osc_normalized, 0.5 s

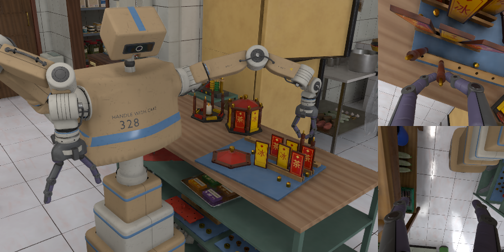R 290 -372 243, 0 0 -100, 0 100 0, 126, tips 0 -74 146, 0 74 147. L 377 659 129, 0 0 -100, -93 -38 0, 11, tips 0 14 145, 0 -14 146. Base. Camera 1140 -734 790, -68 63 -38, 67 74 1

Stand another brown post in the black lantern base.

[0.000, 0.000, 0.000, 0.000, 0.000, 0.000, -1.00, 0.000, 0.000, 0.000, 0.000, 0.000, 0.000, -0.081, 0.017, 0.538, 0.001, 0.011, -0.014, 1.00, 0.000, -0.010, 0.000, 0.000, 0.000, 0.000, 0.000, 0.000, 0.000]
